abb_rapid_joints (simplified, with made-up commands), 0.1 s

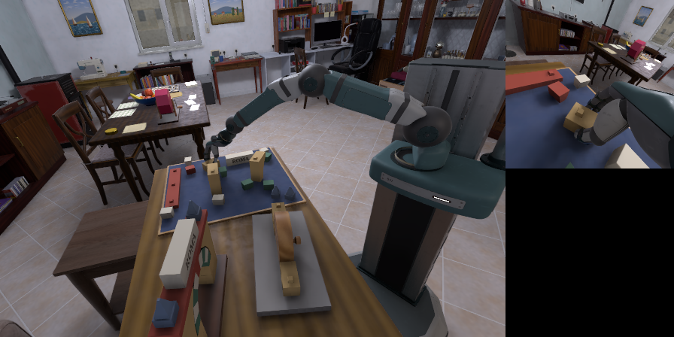R joints 67 63 62 13 32, 384 -700 37, 35 -1 -94, -4 -100 0, 36, tips 15 19 124, 21 71 126, 5 71 125. Torso joints 636. Base. Camera 832 183 589, -52 -67 -53, -75 66 -9
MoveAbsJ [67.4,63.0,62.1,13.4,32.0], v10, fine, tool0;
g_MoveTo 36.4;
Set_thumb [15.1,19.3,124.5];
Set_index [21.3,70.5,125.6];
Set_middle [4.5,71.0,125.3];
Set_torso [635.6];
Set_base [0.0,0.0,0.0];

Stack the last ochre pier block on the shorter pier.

g_MoveTo 20.4;
Set_thumb [17.1,40.3,119.5];
Set_index [20.3,58.5,122.6];
Set_middle [4.5,64.1,123.4];
